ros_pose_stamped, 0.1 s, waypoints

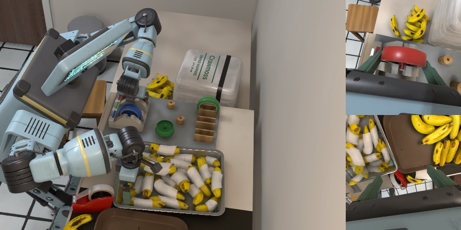R 466 -367 1030, 0 0 -100, 0 -100 0, 110. L 349 222 849, 0 59 -81, 100 -1 -1, 96. Base. Camera 670 -1220 2263, -7 69 -72, 99 16 5
right_pose: {position: {x: 0.4658, y: -0.3668, z: 1.0298}, orientation: {x: -1.000, y: 0.000, z: 0.000, w: 0.000}}
right_gripper: {position: 0.1100}
left_pose: {position: {x: 0.3488, y: 0.2217, z: 0.8486}, orientation: {x: -0.676, y: -0.667, z: -0.219, w: 0.222}}
left_gripper: {position: 0.0961}
base: {forward: 0.0000, left: 0.0000, turn_left: 0.000}

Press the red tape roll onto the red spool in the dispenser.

right_pose: {position: {x: 0.4659, y: -0.3668, z: 1.0297}, orientation: {x: -1.000, y: 0.000, z: 0.000, w: 0.000}}
left_pose: {position: {x: 0.3489, y: 0.2217, z: 0.8388}, orientation: {x: -0.682, y: -0.663, z: -0.218, w: 0.219}}
left_gripper: {position: 0.0867}
base: {forward: -0.0003, left: 0.0001, turn_left: 0.000}
